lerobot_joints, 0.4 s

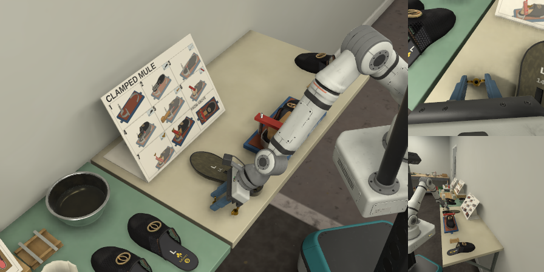R joints -105 40 106 79 -18 124, -37 650 21, 16 64 -75, 97 -24 0, 36. Torso joints 474. Base. Camera -956 851 1156, 72 -13 -68, -18 -98 0
{"j1.pos": -104.6, "j2.pos": 40.3, "j3.pos": 105.8, "j4.pos": 79.2, "j5.pos": -18.5, "j6.pos": 123.6, "grip.pos": 33, "t1.pos": 474.4, "forward.pos": 0.0, "left.pos": 0.0, "turn_left.pos": 0.0}

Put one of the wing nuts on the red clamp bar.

{"j1.pos": -102.7, "j2.pos": 32.6, "j3.pos": 108.2, "j4.pos": 93.8, "j5.pos": -15.1, "j6.pos": 103.8, "grip.pos": 1, "t1.pos": 474.4, "forward.pos": 0.0, "left.pos": 0.0, "turn_left.pos": 0.0}
